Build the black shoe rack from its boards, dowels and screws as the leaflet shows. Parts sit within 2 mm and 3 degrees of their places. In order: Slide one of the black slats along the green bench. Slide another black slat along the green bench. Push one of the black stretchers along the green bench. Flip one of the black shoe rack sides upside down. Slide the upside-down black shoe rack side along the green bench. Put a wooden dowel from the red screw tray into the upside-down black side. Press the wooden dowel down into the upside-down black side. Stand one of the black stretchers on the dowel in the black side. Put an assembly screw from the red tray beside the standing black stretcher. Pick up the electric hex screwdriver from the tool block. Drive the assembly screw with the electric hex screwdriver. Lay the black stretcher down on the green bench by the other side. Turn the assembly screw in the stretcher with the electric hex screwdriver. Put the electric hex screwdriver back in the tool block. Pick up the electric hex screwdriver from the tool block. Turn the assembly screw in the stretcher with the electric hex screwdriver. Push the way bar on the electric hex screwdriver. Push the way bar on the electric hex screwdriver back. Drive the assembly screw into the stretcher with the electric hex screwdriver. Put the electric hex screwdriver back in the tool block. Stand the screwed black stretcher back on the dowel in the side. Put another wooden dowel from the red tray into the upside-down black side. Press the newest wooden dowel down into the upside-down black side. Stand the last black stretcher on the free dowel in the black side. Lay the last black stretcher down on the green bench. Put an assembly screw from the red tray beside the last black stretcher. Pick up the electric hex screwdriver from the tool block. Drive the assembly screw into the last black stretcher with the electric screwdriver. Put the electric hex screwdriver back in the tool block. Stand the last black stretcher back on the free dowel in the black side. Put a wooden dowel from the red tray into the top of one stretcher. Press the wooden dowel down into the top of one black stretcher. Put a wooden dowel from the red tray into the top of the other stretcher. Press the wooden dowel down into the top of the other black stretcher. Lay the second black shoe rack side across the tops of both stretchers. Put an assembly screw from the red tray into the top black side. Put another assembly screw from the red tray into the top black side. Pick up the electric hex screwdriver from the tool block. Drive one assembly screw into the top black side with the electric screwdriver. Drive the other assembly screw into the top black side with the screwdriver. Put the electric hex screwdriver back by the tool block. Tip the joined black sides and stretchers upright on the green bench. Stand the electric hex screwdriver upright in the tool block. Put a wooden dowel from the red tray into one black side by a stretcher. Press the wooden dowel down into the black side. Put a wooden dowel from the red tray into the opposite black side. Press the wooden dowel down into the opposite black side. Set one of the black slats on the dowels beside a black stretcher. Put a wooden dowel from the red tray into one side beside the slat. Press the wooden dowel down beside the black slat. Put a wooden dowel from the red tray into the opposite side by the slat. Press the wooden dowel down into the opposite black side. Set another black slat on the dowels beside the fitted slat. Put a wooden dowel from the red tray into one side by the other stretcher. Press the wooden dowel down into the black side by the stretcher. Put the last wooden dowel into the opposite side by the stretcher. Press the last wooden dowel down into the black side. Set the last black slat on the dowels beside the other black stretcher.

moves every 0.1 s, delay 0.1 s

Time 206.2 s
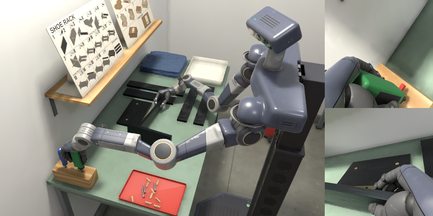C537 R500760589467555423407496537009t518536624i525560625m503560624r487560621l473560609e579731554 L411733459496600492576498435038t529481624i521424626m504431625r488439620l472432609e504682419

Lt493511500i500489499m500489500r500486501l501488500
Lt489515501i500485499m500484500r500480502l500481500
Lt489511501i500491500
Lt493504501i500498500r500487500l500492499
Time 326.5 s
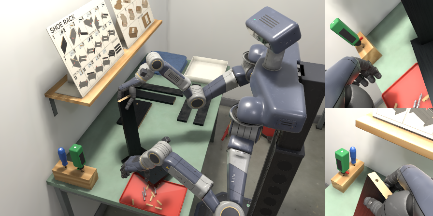C537 R463693501493591459401500516001t531540621i517560624m504553625r488547619l473553608e544703532 L477734438500600501587500452067t515494625i521412625m504412625r487413621l473411609e555708376

hold
hold
Rt493540473r499502501
R501499501499500500500
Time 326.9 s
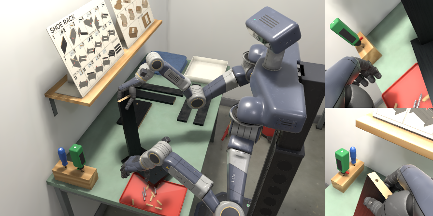C537 R463693501493591459401500516001t531540621i517560624m504553625r488548620l473553608e544703532 L477734438500600501587500452067t515494625i521412625m504412625r487413621l473411609e555708376

hold
R502499501499500499500t493540473r500502500
hold
hold
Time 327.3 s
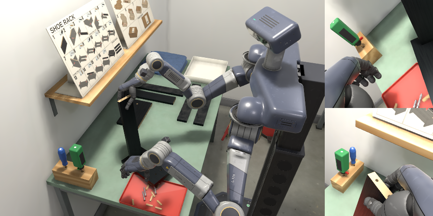C537 R463693501493591459401500516001t531540621i517560624m504553625r488550621l473553608e545703532 L477734438500600501587500452067t515494625i521412625m504412625r487413621l473411609e555708376

Rt492540473r501496498
R501500500500500500500t494525488i502485494m501494497r500497499
Rt499502500i500498500m500499500r500500501
R502500501t500499500i500501500m500501500r499504501l500501500
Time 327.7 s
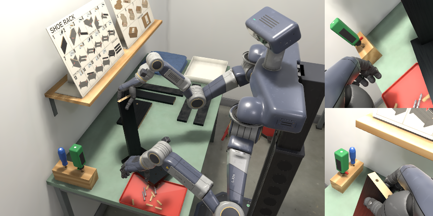C537 R463693500492591460401499516002t531539622i517560624m504553625r488548620l473553608e545703532 L477734438500600501587500452067t515494625i521412625m504412625r487413621l473411609e555708376

Rt500498499i500503500m500503500r500505501l500503500
R501500501t499498499i500504500m500504500r500506500l500505500
Rt496493501i500508501m500511500r500510500l499510501
Rt490481502i501518501m500517500r500521501l499515501
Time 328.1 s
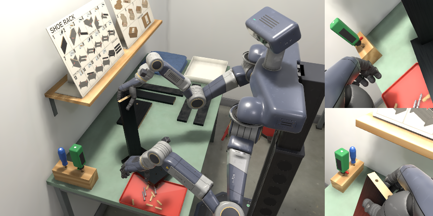C537 R463693500493591459401500516009t531536622i517564624m504556625r488555621l473557608e545703532 L477734438500600501587500452067t515494625i521412625m504412625r487413621l473411609e555708376

Rt487473502i502519501m500520500r500517501l499519501
Rt484475500i502512500m500515500r500517501l500517500
Rt485483499i502502500r500509500
Rt488491498i502497500l500505500
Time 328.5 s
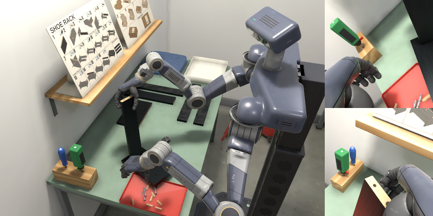C537 R463693501493591459401500516057t516508624i519583625m504577625r488576622l472578609e545703532 L477734438500600501587500452067t515494625i521412625m504412625r487413621l473411609e555708376

Rt493498499m500501500l500502500
Rt497502500r500501500
Rt500505501
Rt502506501
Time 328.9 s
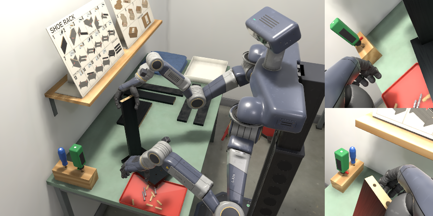C537 R463693501493591459401500516060t507505623i521580625m504579625r488580622l472582609e545703532 L477734438500600501587500451067t515494625i521412625m504412625r487413621l473411609e555708376

Rt504507501
Rt505506501
Rt505506501
Rt504504500
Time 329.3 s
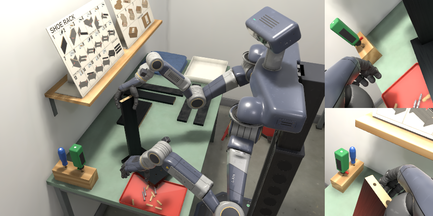C537 R463693501493591459401500516052t511512624i521580625m504579625r488580622l472582609e545703532 L477734438500600501587500451067t515494625i521412625m504412625r487413621l473411609e555708376

Rt503502500
hold
hold
hold
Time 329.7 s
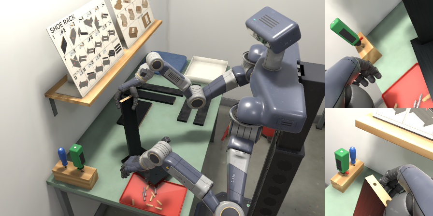C537 R463693501493591459401500516049t515515624i521580625m504579625r488580622l472582609e545703532 L477734438500600501587500452067t515494625i521412625m504412625r487413621l473411609e555708376

hold
R502497501
R502493503499499499500
R503486506
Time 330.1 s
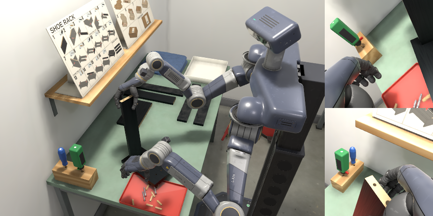C537 R463692501493591459401500516050t515515624i521580625m504579625r488580622l472582609e544703532 L477734438500600501587500452067t515494625i521412625m504412625r487413621l473411609e555708376

R503477512
R504472518499501500500
R507475525499502501500
R510483533499503501500
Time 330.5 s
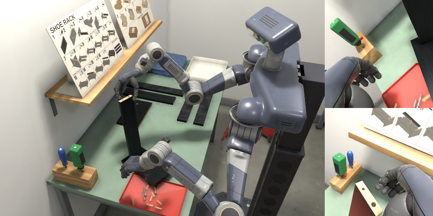C537 R464683506494590458401501516050t515514624i521580625m504579625r488580622l473582609e542698534 L477734438500600501587500452067t515494625i521412625m504412625r487413621l473411609e555708376

R513493542497505500500
R515498549496506500500
R515500552497506501500
R515500549497506501500
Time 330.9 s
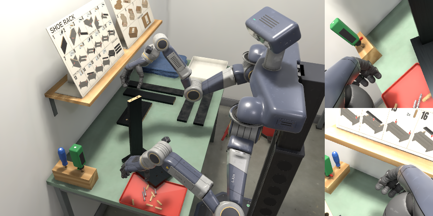C537 R469680525489589455403501524050t515514624i521580625m504579625r488580622l473582609e543699541 L477734438500600501587500451067t515494625i521412625m504412625r487413621l473411609e555708376

R514501544497505500500
R511500535498504500500
R508500525498503500500
R506500515
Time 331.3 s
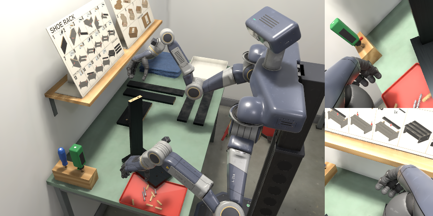C537 R473680543485587452405501531050t515514624i521580625m504579625r488580622l473582609e545701549 L477734438500600501587500451067t515494625i521412625m504412625r487413621l473411609e555708376

hold
R502499502
hold
hold
hold
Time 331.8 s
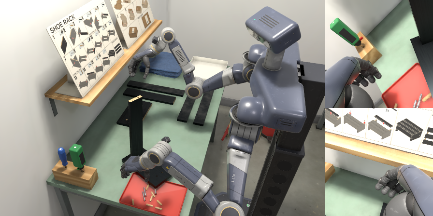C537 R474680545485586452405501532050t515514624i521580625m504579625r488580622l473582609e546702551 L477734438500600501587500452067t515494625i521412625m504412625r487413621l473411609e555708376

hold
R501500501
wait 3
R504508496498503502500t500504500i500498500m500499500r500498500l500498500
R506518489495505503500t501518497i500491499m500495499
R508528483492506505500t500506500i500497500m500498500r500498500
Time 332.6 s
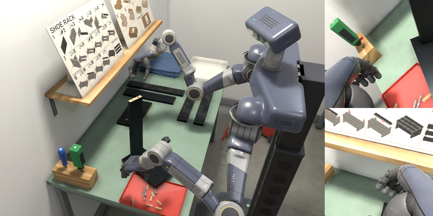C537 R475683544482585451406500534047t515516624i521578625m504579625r488579622l473581609e547704550 L477734438500600501587500451067t515494625i521412625m504412625r487413621l473411609e555708376

R509534479490508506500t500497500
R510538477489509506500
R510539476489509506500i500502500
R510540476489509506500i500501500
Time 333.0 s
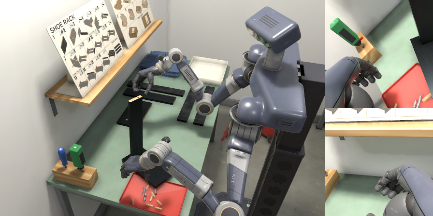C537 R477698534469575441411499546043t515518624i521576625m504577625r488578622l473580609e559721541 L477734438500600501587500452067t515494625i521412625m504412625r487413621l473411609e555708376

R511541475488509506500
R511541475488509507500
R510540476489509507500
R510540476489509506500
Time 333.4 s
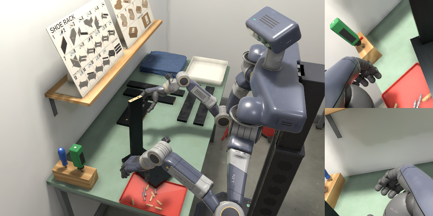C537 R481715522454560435418499558045t515517624i521577625m504577625r488578622l473580609e583736533 L477734438500600501587500451067t515494625i521412625m504412625r487413621l473411609e555708376

R509540476489509506500
R508536478490508506500
R508530480491507505500
R507522485493505504500
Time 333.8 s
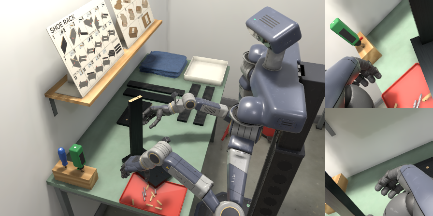C537 R484731512441546434426502567045t515517624i521577625m504577625r488578622l473580609e604740532 L477734438500600501587500451067t515494625i521412625m504412625r487413621l473411609e555708376

R505514491495503503500
R502506496
R501501499
hold
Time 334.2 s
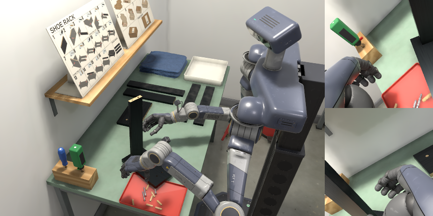C537 R485737508437539433429504570045t515517624i521577625m504577625r488578622l473580609e611740534 L477734438500600501587500451067t515494625i521412625m504412625r487413621l473411609e555708376

hold
R496498496
R490497490500501500500
R485497484
R481496480
